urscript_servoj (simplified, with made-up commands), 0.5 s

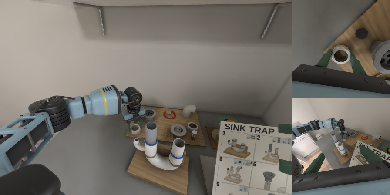R joints 71 48 -19 125 -78 69 -12, 442 -138 341, 23 89 -40, 96 -27 -4, 110. L joints 99 43 -82 76 -101 84 85, 587 316 34, 0 0 -100, 79 -61 0, 58. Torso joints 420. Base. Camera 186 40 548, 75 38 -55, 45 -89 0
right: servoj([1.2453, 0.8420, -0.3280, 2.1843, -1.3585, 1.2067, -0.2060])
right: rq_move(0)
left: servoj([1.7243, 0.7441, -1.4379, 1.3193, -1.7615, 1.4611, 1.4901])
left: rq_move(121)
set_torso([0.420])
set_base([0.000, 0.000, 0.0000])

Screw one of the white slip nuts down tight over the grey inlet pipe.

left: servoj([1.8555, 0.6829, -1.3843, 1.3590, -1.7133, 1.6385, 1.7033])
left: rq_move(144)
set_base([0.000, 0.000, 0.0004])
